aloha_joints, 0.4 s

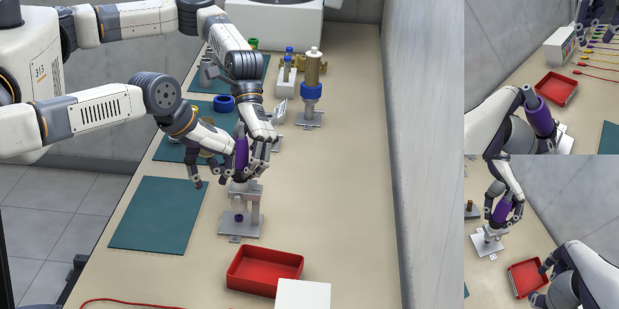R joints 128 63 -119 117 -87 53 -156, 518 -227 215, 1 1 -100, 87 50 2, 17, tips 15 24 124, 15 69 126, 7 43 74, -10 40 66, -21 39 60. L joints 94 29 -96 93 99 -43 29, 551 -45 143, -27 -30 -92, -75 66 0, 32, tips 16 -23 124, 24 -69 125, 7 -70 125, -10 -42 56, -22 -42 51. Torso joints 595. Camera 712 -1379 897, -12 87 -47, 99 15 2
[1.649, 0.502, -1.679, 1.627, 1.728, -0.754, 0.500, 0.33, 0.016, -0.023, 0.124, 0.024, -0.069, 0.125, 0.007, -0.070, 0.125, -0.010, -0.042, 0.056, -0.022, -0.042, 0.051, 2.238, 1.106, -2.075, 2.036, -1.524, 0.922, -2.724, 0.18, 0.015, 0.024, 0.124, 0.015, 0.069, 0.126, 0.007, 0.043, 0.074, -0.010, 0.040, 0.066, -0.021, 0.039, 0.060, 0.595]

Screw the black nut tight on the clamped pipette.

[1.485, 0.269, -1.418, 1.126, 2.109, -1.295, -0.495, 0.17, 0.018, -0.050, 0.116, 0.022, -0.055, 0.121, 0.006, -0.057, 0.120, -0.010, -0.043, 0.056, -0.021, -0.041, 0.051, 2.233, 1.106, -2.077, 2.035, -1.528, 0.917, -2.724, 0.18, 0.015, 0.023, 0.124, 0.015, 0.069, 0.126, 0.007, 0.044, 0.074, -0.010, 0.041, 0.066, -0.021, 0.039, 0.060, 0.597]
